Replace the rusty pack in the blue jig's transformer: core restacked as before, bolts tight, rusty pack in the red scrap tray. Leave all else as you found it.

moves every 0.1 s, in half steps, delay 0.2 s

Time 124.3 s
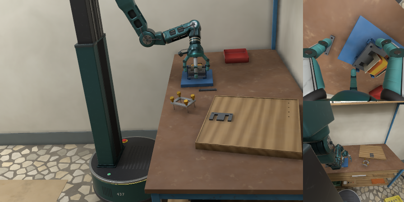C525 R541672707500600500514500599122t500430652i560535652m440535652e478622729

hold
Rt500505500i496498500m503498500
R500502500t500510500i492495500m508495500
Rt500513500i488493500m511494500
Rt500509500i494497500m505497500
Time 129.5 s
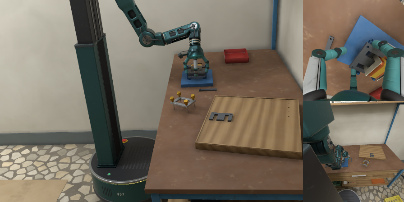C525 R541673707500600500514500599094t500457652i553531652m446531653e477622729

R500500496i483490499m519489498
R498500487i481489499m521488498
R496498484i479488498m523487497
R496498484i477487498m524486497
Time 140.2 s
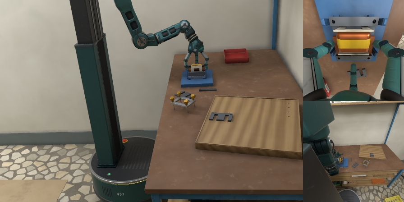C525 R545674738500600500421500562098t500437652i555532652m461523652e467626736

R500498500t500499500i501500500
Rt500499500i501501500m499501500
Rt500498500i501501500m498501500
Rt500498500i502501500m497502500
Rt500495500i505503500m493504500
Rt500492500i509505500m484509500
Rt500495500i507504500m483510500
Rt500499500i503502500
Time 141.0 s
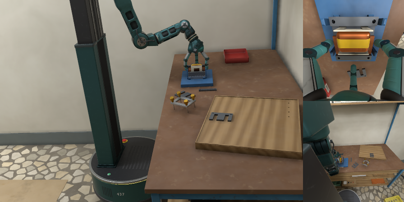C525 R545674738500600500421500562112t500431652i560535652m453527653e467626736

Ri498499500
Ri497498500
R500488500i497498500
R500470500
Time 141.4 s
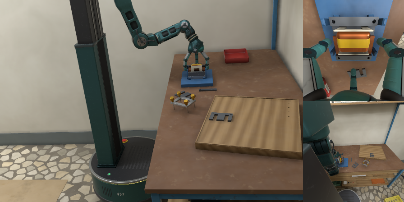C525 R545674738500600500421500562123t500431652i562536652m441534652e467626736

R503458514
R505456536
R507472546
R506494544
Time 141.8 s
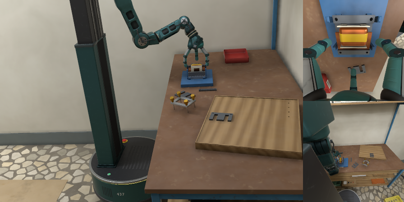C525 R545666742501600500421500562122t500431652i560535652m441534652e469625737

R504506530
hold
hold
R500500500500500500500
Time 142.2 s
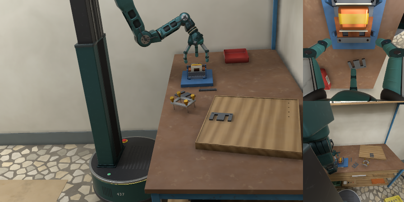C525 R546666748500600500421500562122t500431652i560535652m441534652e471624740

hold
hold
R500504500
R500516500
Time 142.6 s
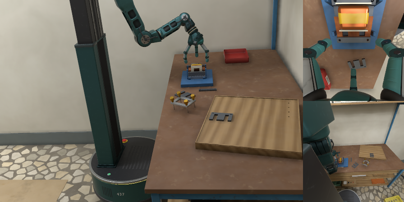C525 R546666748500600500421500562122t500431652i560535652m441534652e471624740

R500528500
R498530501
R498526501500498500500
hold
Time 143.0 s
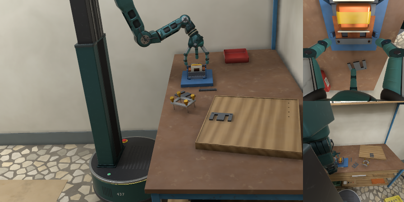C525 R546671748500600500421500562122t500431652i560535652m441534652e470625740

R500504500
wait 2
R500502500t500505500i495497500m505497500
Rt500511500i490494500m510494500
Rt500511500i489494500m511494500
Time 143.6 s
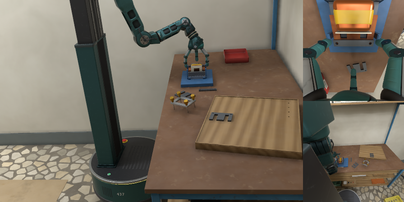C525 R546673748500600500421500561120t500431652i560534652m441534652e470625739

Rt500508500i495497500m505497500
R500500500t500496500i498499500
Rt500500501i492495501m505497500
Rt500506501i485492501m511494500
